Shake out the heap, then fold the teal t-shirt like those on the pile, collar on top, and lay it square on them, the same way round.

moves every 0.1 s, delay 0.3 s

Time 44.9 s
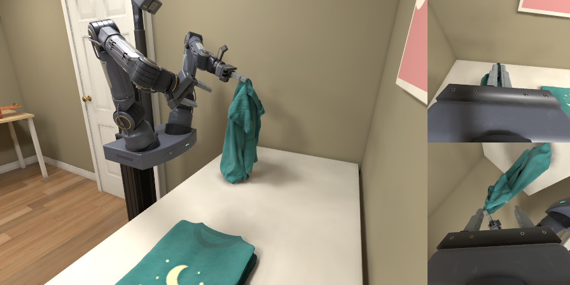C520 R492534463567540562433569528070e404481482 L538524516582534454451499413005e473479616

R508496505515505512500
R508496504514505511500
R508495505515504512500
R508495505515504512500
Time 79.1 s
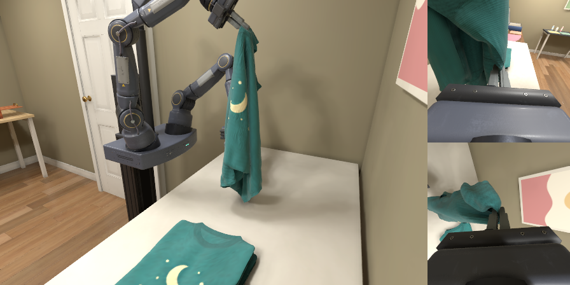C520 R529479467574562474549424457004e416477496 L515586482469520407405502532002e519509574

R497499494513511496500 L517490514506497492500
R497499494513511495500 L517488514506497492500
R498499495513511495500 L517488514506497493500
R498499494513511495500 L518488513506497493500
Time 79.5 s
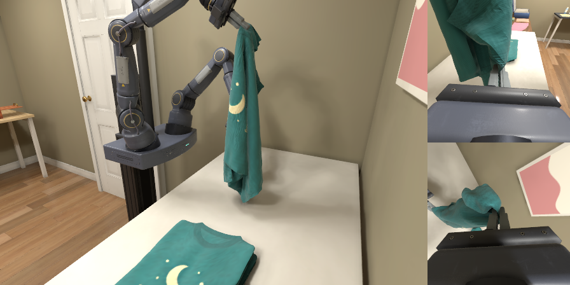C520 R529479465574562474535431437004e417477496 L523583488475531408405511529002e514501580

R498499494513511496500 L517488513506498492500
R497499494513511496500 L516487513506498492500
R497499494513511495500 L516486513506497492500
R498499493513511495500 L517485513506497492500
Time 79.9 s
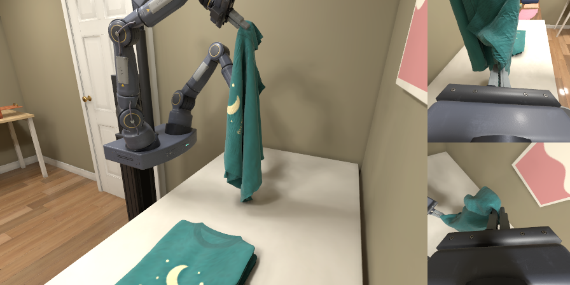C520 R528479462574562473517445418004e417477496 L532578495484543411406519527002e507493585

R498499493513511495500 L516485512506497492500
R498499493514511495500 L516485512506497492500
R497499494513511495500 L515485511506497493500
R497499493513511496500e504500503 L516483511507497492500
